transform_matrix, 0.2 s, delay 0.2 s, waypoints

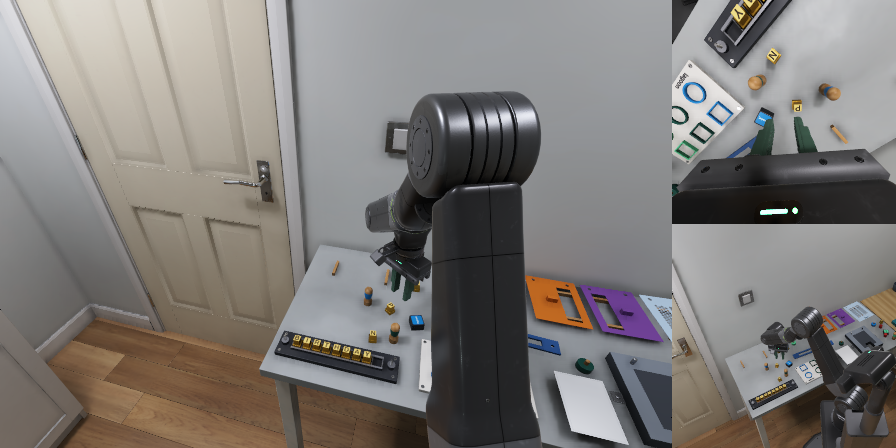R 421 360 903, -1 -1 -100, 14 99 -1, 28. Base. Camera -106 65 1506, 58 58 -57, 71 -71 0
matrix: -0.989 0.144 -0.010 0.421 0.145 0.989 -0.006 0.360 0.009 -0.007 -1.000 0.903; gripper: 0.028
base: 0.000 0.000 0.000

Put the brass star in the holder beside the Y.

matrix: -0.895 -0.446 0.003 0.528 -0.446 0.895 -0.004 0.379 -0.001 -0.005 -1.000 0.882
